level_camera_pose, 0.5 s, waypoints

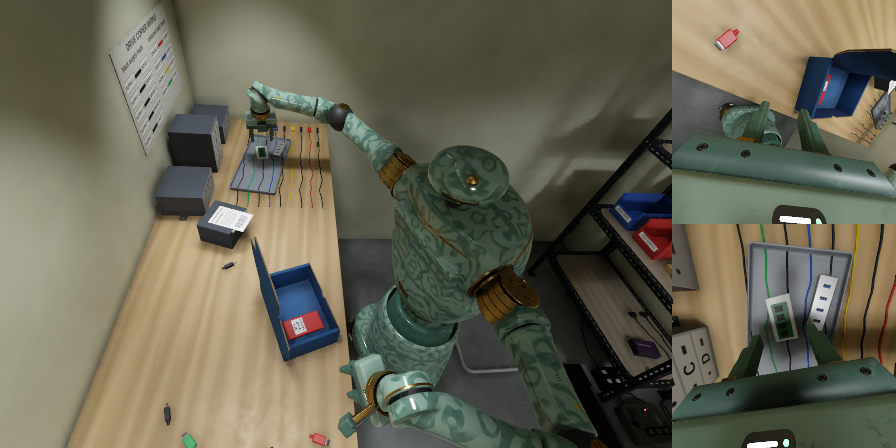R -212 774 1166, -4 97 23, 97 -2 25, 61. L 105 726 242, -33 86 40, -35 -50 79, 40. Base. Camera 1714, 8 73 68, 99 -10 0
R447693541496597523597498525061 L526681311467586540465450579040 B500500500

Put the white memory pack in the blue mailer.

R445711549495597525597499524061
